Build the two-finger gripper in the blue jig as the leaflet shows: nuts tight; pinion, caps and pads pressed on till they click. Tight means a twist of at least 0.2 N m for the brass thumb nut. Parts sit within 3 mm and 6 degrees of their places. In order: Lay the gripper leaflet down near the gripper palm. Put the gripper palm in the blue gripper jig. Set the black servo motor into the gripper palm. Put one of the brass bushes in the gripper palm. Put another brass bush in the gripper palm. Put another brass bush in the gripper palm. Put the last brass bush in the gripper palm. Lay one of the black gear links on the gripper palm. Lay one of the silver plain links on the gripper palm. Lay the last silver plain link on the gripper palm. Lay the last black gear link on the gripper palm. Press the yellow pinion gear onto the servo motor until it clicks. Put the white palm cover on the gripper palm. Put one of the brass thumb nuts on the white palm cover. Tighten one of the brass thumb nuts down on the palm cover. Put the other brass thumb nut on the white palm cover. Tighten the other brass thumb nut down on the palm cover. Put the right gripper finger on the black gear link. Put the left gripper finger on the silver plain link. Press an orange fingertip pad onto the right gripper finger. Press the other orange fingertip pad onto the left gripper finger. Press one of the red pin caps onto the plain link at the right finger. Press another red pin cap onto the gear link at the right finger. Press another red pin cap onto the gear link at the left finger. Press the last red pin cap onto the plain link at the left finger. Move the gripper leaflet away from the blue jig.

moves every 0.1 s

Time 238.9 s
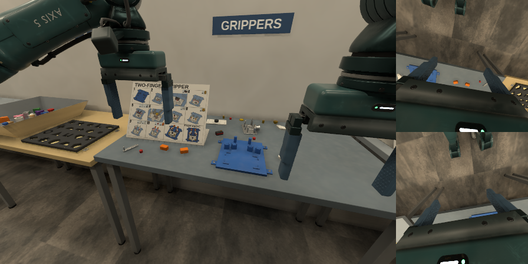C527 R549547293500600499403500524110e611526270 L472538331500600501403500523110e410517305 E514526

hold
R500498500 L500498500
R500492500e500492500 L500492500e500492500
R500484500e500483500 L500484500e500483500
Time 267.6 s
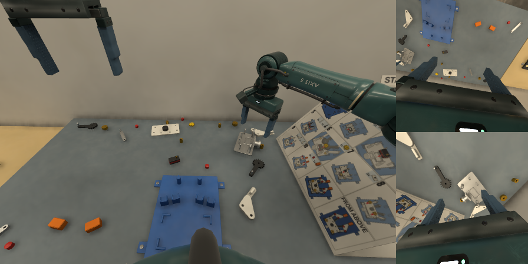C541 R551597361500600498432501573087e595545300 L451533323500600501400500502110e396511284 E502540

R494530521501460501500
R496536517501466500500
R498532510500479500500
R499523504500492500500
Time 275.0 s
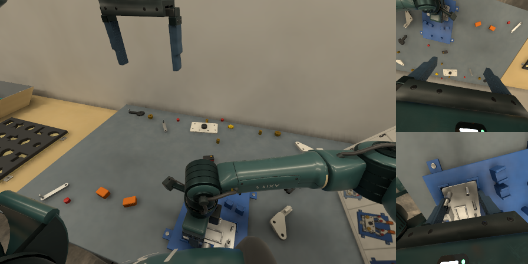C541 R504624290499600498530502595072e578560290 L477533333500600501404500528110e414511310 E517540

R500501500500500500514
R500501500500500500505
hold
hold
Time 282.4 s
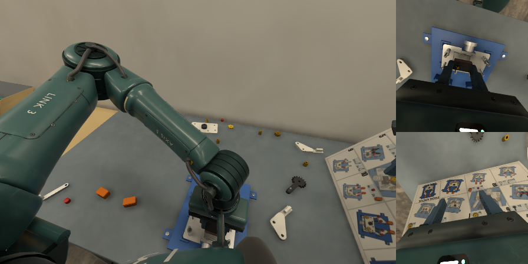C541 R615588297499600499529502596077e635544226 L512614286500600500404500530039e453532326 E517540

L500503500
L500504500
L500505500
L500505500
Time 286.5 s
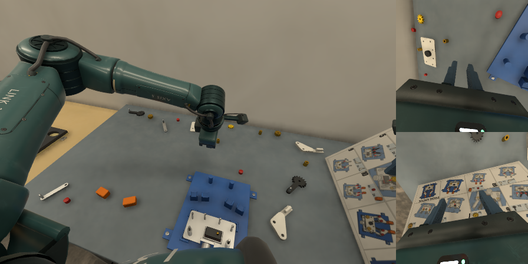C541 R615587297499600499529502596077e635544226 L513603351506593537478538410024e438530325 E517540

L500499554507464481500
L501500553507465480500
L502500553507465478500
L502499553506467477500
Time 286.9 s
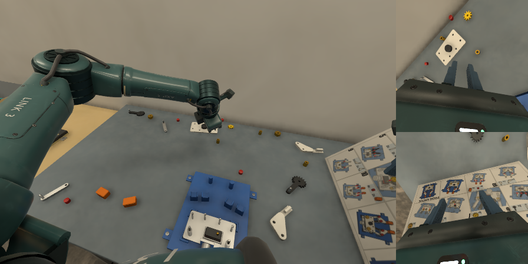C541 R615588297499600499529502596077e635544226 L513603377509585551545542422024e439536326 E517540

L501499553506468476500
L502499552506468475500
L502500552506469474500
L502505550505471474500
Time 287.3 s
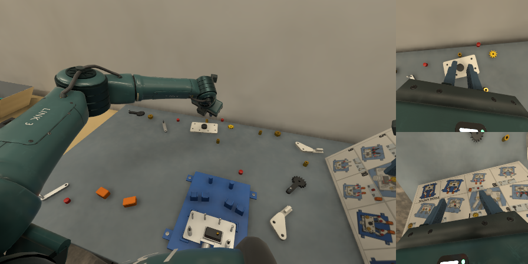C541 R615588297499600499529502596077e635544226 L513603400511577563587522457024e444544327 E517540

L501513544505475476500
L502527530504483484500
L502537514502493492500
L502535504501498497500e511516497
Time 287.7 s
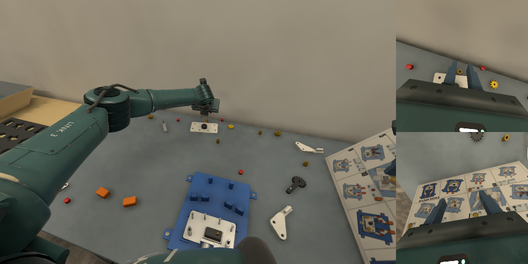C541 R615588297499600499529502596077e635544226 L513613413512572569598501482024e452555326 E517540

L502526500e507511497
L502513499
hold
hold
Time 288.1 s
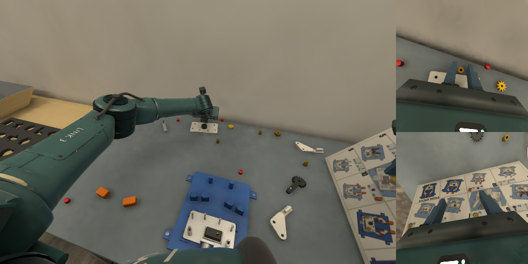C541 R615587297499600499529502596077e635544226 L513620413512571569598500483024e454558326 E517540

L501505498
L501509498501499500500
L500512499
L500510500
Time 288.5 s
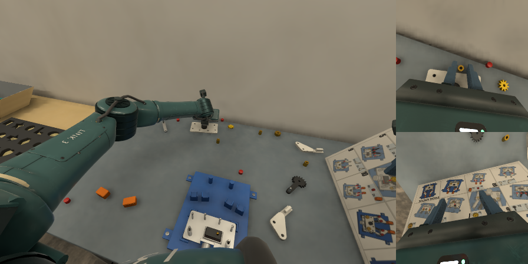C541 R615587297499600499529502596077e635544226 L513623413512571570599500483024e455560325 E517540

L500507500
L500503500500500500476
L500501500
hold
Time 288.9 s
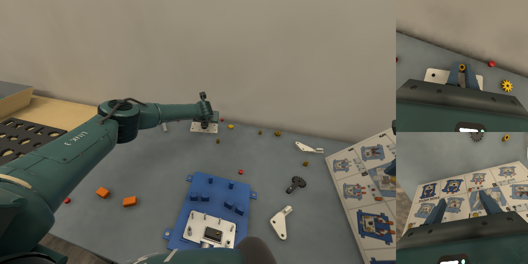C541 R615587297499600499529502596077e635544226 L513625413512571570599500483014e456561325 E517540

hold
L500499500
L500490500
L500478500
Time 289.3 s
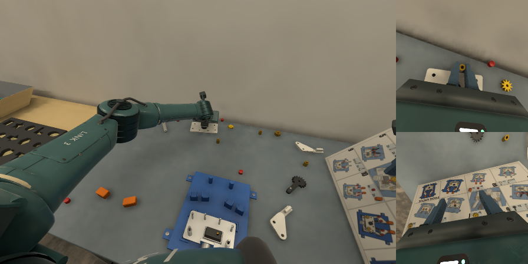C541 R615587297499600499529502596077e635544226 L513624412512571570599500483013e455560325 E517540

L500462500
L500452498499501501500
L501456488496507507500
L502467476493513514500
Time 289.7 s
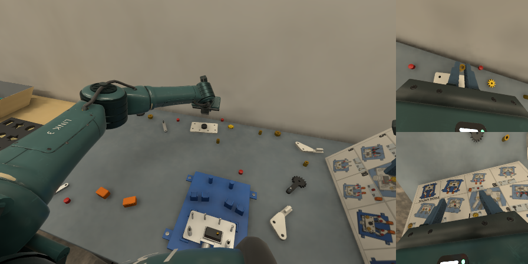C541 R615587297499600499529502596077e635544226 L513606411512572568598504479013e450550327 E517540

L503483464490521521500
Re499500500 L504495453486528525500e495478500
L504502448484532526500
L504503448484534524500
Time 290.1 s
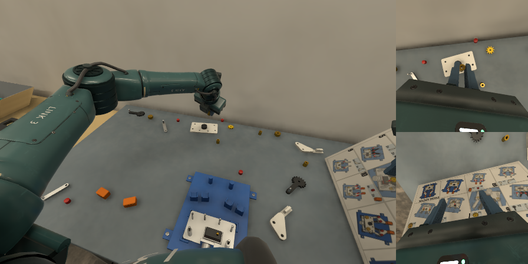C541 R615588297499600499529502596077e635544226 L515602393507586551578527443013e447541327 E517540

L504504447483536521500
L504503447482537519500
L505502446482538517500
L505502446481538514500
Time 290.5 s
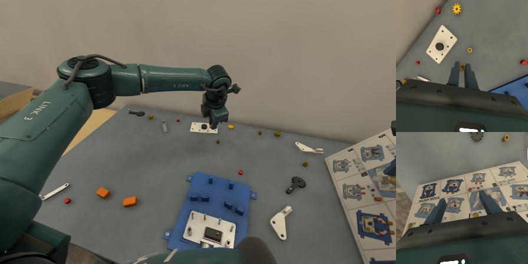C541 R615588297499600499529502596077e635544226 L517603370501597526528524407013e448538327 E517540

L504502447480538511500
L504501447480539509500
L505501447480539506500
L505501446479539503500
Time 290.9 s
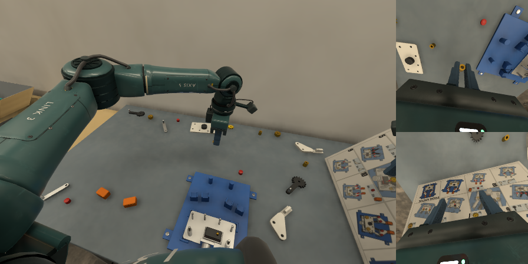C541 R615588297499600499529502596077e635544226 L518603348495600499471498404013e450539327 E517540

L505501445477539501500
L505500447477538498500
L505500446477538495500
L504499447477537492500
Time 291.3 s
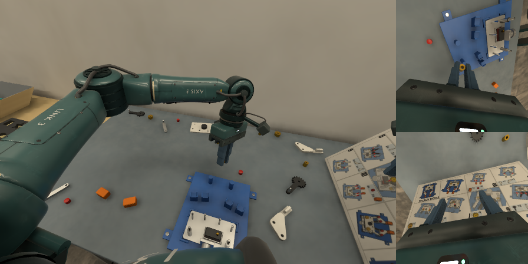C541 R615588297499600499529502596077e635544226 L520603328489596475429475434013e453544327 E517540

L504498448476535490500e508517499
L505498448475534488500e509519498
L505498448475533485500e511522498
Re501500500 L504500450476531484500e509526497
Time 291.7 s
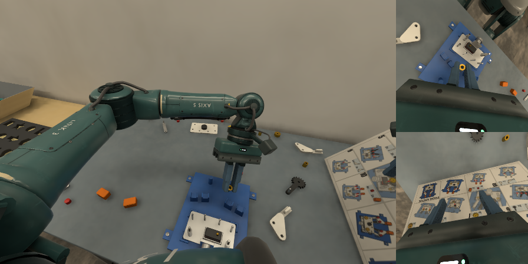C541 R615588297499600499529502596077e635544226 L522602302483583447403478495013e457552326 E517540

L504508456478526484500
L503518466482520486500
L502524480489511492500
L501522492496504497500
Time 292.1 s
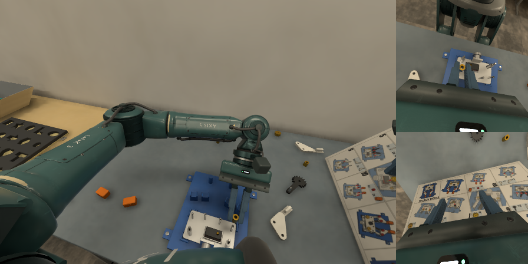C541 R615587297499600499529502596077e635543226 L524607287480571432404500529013e460564324 E517540

L500513499
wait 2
L500500500
hold
L499501500
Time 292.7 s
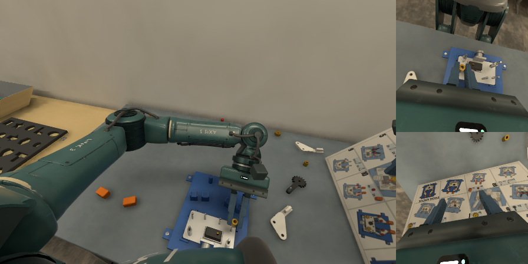C541 R615587297499600499529502596077e635543226 L524611287480571432404500529013e460566323 E517540

L499503501
L500504501
L500505500
L500506500
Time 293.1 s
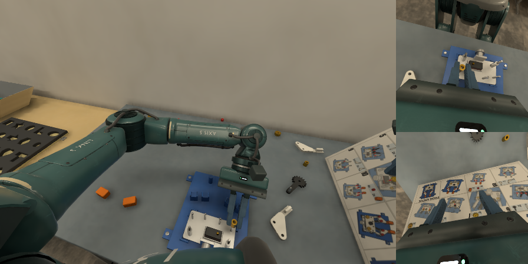C541 R615587297499600499530502596077e635543226 L523612287480571432404500529013e460567323 E517540

L500506500
L500505500
L500506500501500500500
L500505500
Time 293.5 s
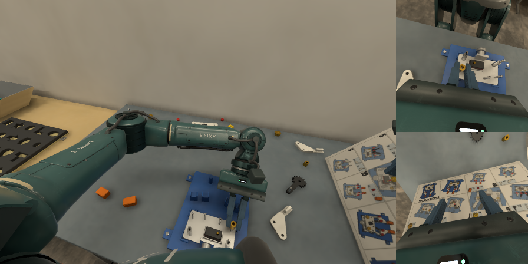C541 R615587297499600499529502596077e635543226 L523615287480571432404500529013e460568323 E517540

L500505500
L500505500
L500506500
L500506500
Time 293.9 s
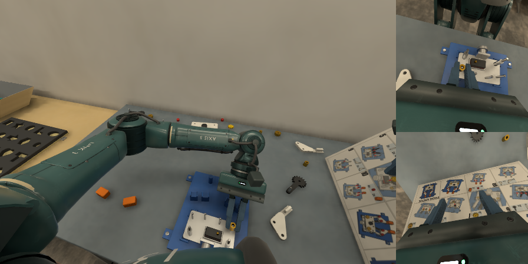C541 R615587297499600499529502596077e635543226 L523617287480571433404500529013e460569322 E517540

L500505500
L500505500
L501505500
L501505500
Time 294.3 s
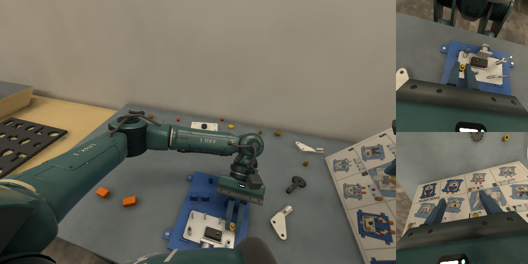C541 R615587297499600499529502596077e635543226 L523619287479571433404500529013e460570322 E517540

L500505500
L500504501
L500502501
hold
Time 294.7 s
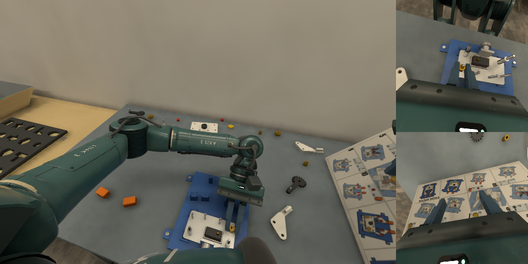C541 R615587297499600499529502596077e635543226 L523621287479571433404500529013e460570322 E517540

L500501500
hold
hold
L500500500
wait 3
L500500500500500500514
L500500500500500500505
hold
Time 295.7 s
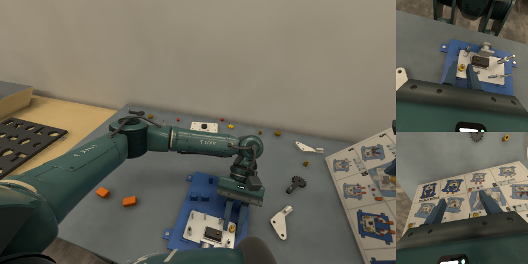C541 R615587297499600499529502596077e635543226 L523621287480571433404500529022e460570322 E517540

hold
L500496500
L500486501
L500474502
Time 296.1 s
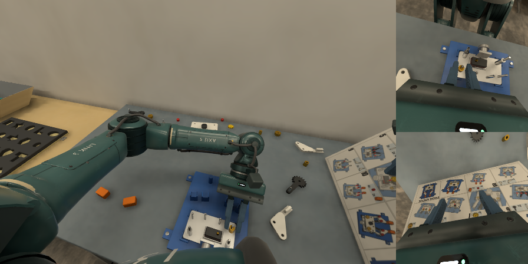C541 R615587297499600499529502596077e635543226 L523617287480571433404500529018e460569322 E517540

L500462505501500500500
L500460516504499500510
L500471536509498499500
L500484554513497499500
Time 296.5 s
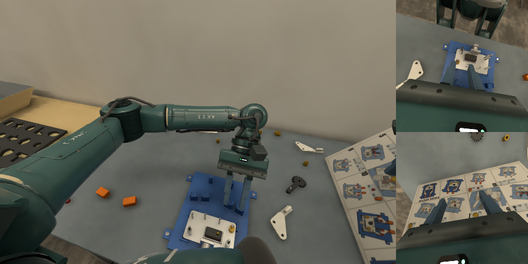C541 R615587297499600499529502596077e635543226 L523603298482577439404498527028e459560325 E517540

L500495563516496498500
L500501566517496498500
L500503568518496498500e502480502
L500503568518495497500
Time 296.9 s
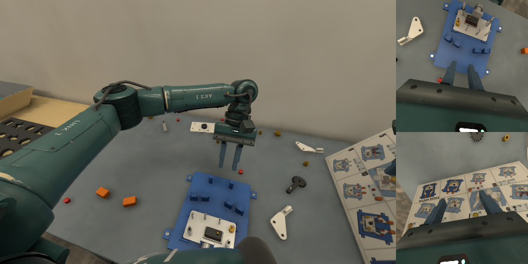C541 R615587297499600499529502596077e635543226 L523603323486589456402495521028e459552326 E517540

L500502568518495496500
L500503569518495496500
L501502568518496496500
L501504568518496496500
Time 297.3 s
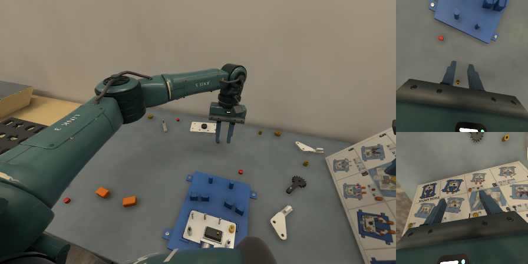C541 R615587297499600499529502596077e635543226 L523603356495598483401497512028e462547326 E517540

L501509566517495496500
L500518556514496497500
L500532537510498498500
L501540517506499498500
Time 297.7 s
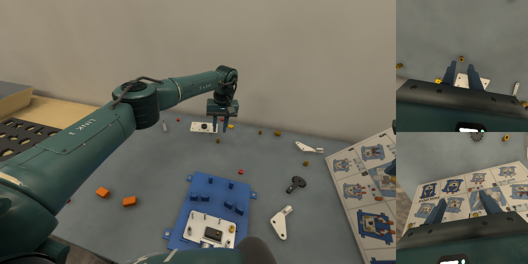C541 R615587297499600499529502596077e635543226 L523613375499600499400499507028e470549324 E517540

L501536506
L501524502
L501512500
hold
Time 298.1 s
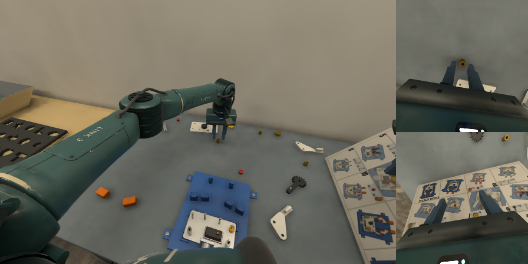C541 R615587297499600499529502596077e635543226 L523621376500600500400500506028e471555323 E517540

hold
hold
L499505500
L498510499500501501500
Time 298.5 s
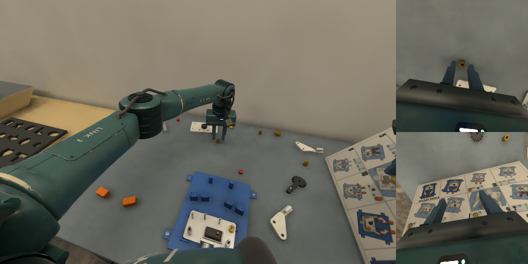C541 R615587297499600499529502596077e635543226 L523623376500600500400500507028e471555323 E517540

L499513499
L501511500
L500508500
L499504500500500500472
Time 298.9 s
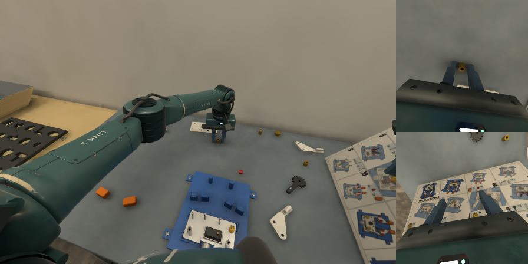C541 R615587297499600499529502596077e635543226 L523627376499600500400499507028e473558322 E517540

hold
hold
hold
hold
hold
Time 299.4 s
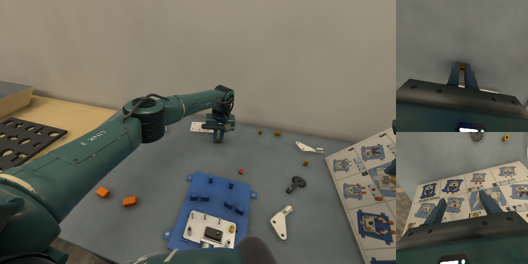C541 R615587297499600499529502596077e635543226 L523627376499600500400499507013e472558322 E517540

L500498500
L500490500
L500478500
L500462500
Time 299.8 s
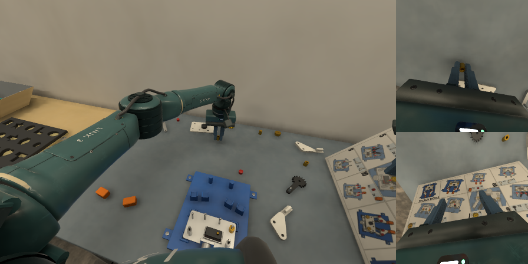C541 R615587297499600499529502596077e635543226 L523621376499600501400499507013e471555323 E517540

L500451498
L499455485
L498467470499499500500
L496482456
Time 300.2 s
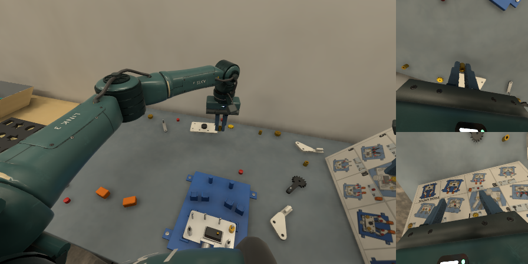C541 R615587297499600499529502596077e635543226 L522603368499600501400499506013e462546326 E517540

L495492445
L495498440499499500500
L495500438
L495501437
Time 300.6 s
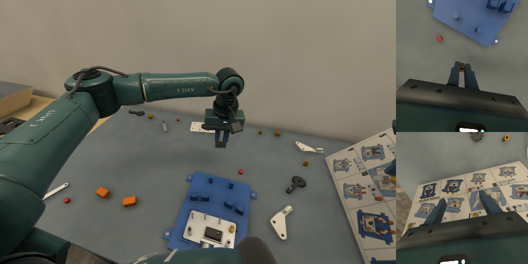C541 R615587297499600499529502596077e635543226 L520602342500600501400500506013e448545327 E517540

L495501437499499500500e487498500
L495501437e494497499
L495501437
L495502437499499501500
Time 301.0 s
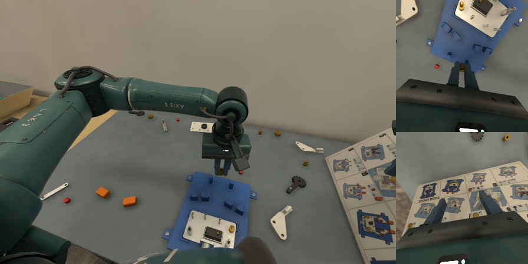C541 R615588297499600499529502596077e635543226 L518602318500600500400500505013e444544327 E517540

L496502439
L496511444499499500500
L497521454
L498525472
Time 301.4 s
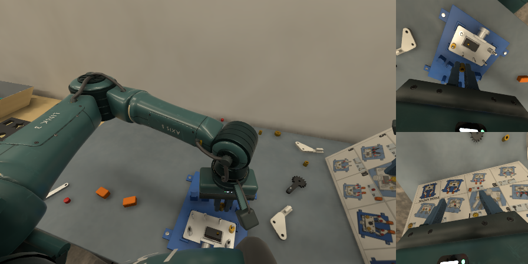C541 R615587297499600499530502596077e635543226 L517608294500600500400500503013e449546327 E517540

L499523488
L500514497
hold
hold
L500500500
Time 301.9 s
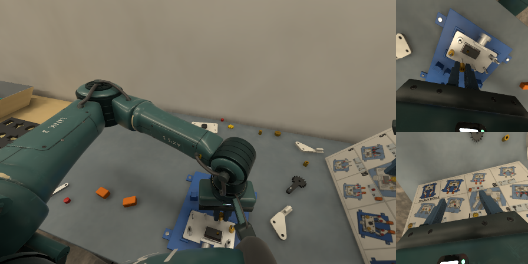C541 R615587297499600499529502596077e635543226 L516612292500600499400500503013e450550327 E517540

L501502501
L501503502
L501504501
L500504500
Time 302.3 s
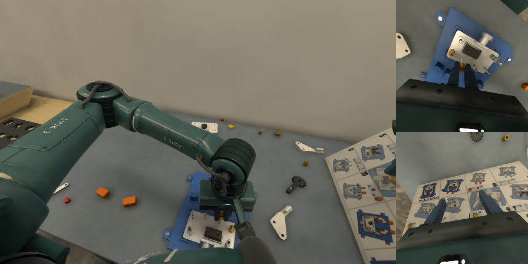C541 R615587297499600499529502596077e635543226 L517614293500600499400500503013e450551327 E517540

L500505500
L500505500
L500506500
L500506500
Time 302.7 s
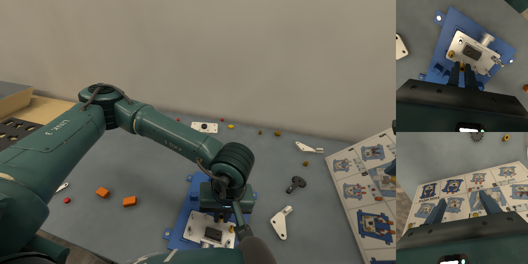C541 R615587297499600499529502596077e635543226 L517616292500600499400500503013e450552327 E517540

L500505500
L500505500
L500505500
L500505500
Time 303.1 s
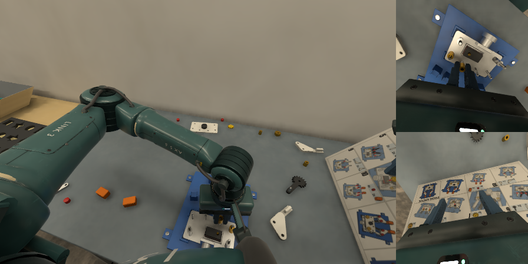C541 R615587297499600499529502596077e635543226 L517618292500600499400500503013e450553327 E517540

L500505500
L500506500
L500506500
L500505500
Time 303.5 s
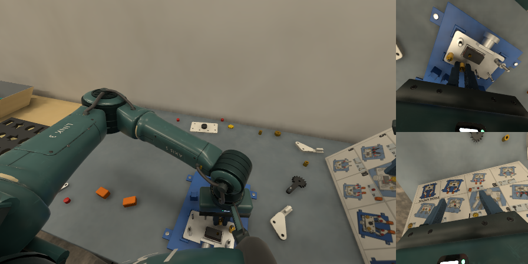C541 R615587297499600499529502596077e635543226 L517621292500600499400500503013e450555326 E517540

L500505500
L500505500
L500504500
hold
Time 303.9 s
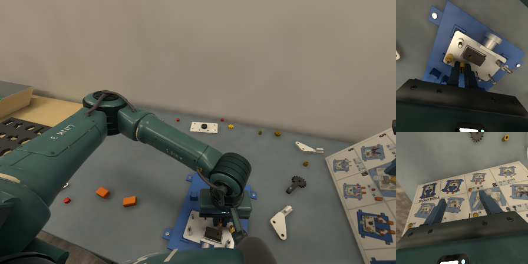C541 R615587297499600499529502596077e635543226 L517622292500600499400500503013e450556326 E517540

L500501500
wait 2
R498502510501503500500 L500501500500500500514
R495504522502507500460 L500500500500500500505
R490506537504512499460 L500491500
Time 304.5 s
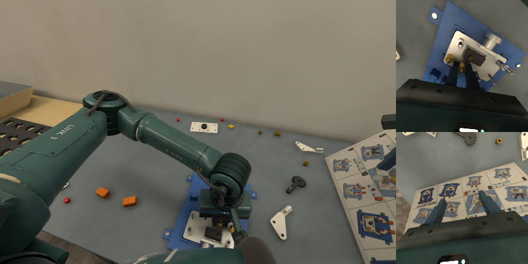C541 R613588303499600501536500593071e635543230 L517622292500600499400500503018e450556326 E517540

R488507548506517499460 L500479501
R486508555507519499461 L497464503
R486509558508520499500 L493455507500499500500
R485509559508520500500 L483460514500498500500
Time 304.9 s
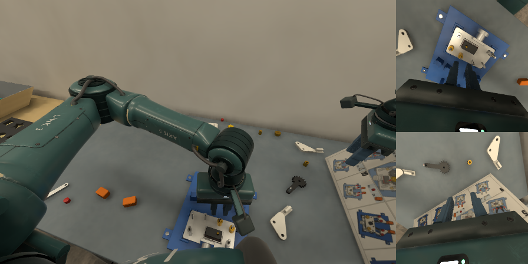C541 R607592326502599510561491579035e629544248 L515606295501600500400501502018e447548327 E517540

R485509559508520501500 L472472522500497500500
R485508559508521501500 L463482530499496500500e449487493
R484508558509521501500 L458487535499496501500
R480508557510523502500 L455490537500496501500
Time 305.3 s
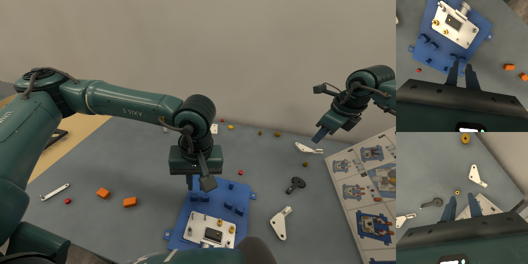C541 R601597351505598520582485555028e618547266 L498600308500600499400500497018e428543324 E517540

R476509554511525504500 L455491537500495500500
R471508552512527505500 L455490537500495500500
R468507549513528505500 L455490536500496501500
R466507546514528507500 L455490536501496501500
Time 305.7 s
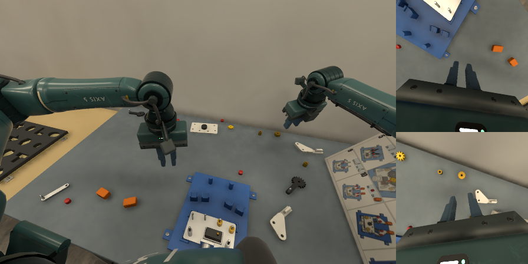C541 R588600373508594534598485516028e602549280 L479596324500600499400500490018e407543315 E517540

R464508544514529508500 L455490537501495500500
R465513541514527509500 L455490537500495500500
R469520536512523509500 L455490536500495500500
R481532524508516506500 L457490535500496501500
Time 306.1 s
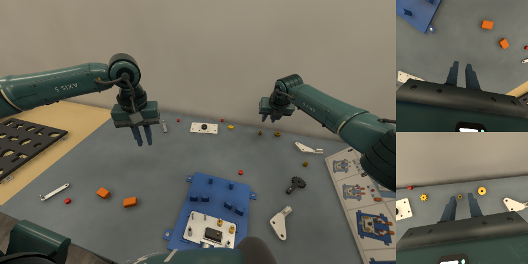C541 R575607389511588546598499479028e583553289 L459591339501600499401500483018e394543305 E517540

R491539512505508503500 L461491533501496501500
R498536504 L470494525501497501500
R500525501 L481496516500498500500
R500512500 L491498508
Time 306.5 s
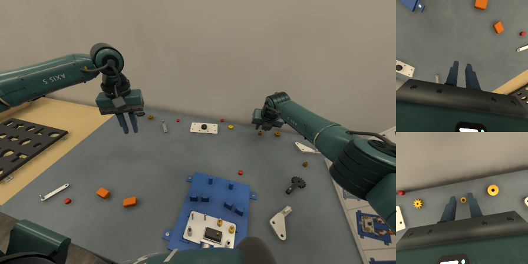C541 R573620391512587548597501474028e573560291 L448589349500600499402500479018e391543301 E517540

R500504500 L497499502
hold
hold
R500505499
